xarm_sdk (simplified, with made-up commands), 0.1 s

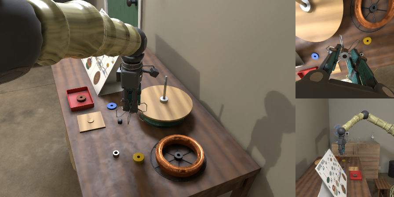R 829 -316 158, 0 1 -100, -83 -55 0, 30. Camera 360 -819 697, 59 54 -60, 70 -72 4
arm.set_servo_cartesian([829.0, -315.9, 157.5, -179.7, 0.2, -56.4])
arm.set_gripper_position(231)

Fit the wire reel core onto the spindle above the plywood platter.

arm.set_servo_cartesian([856.0, -313.0, 199.1, -179.6, -0.1, -52.7])
arm.set_gripper_position(133)
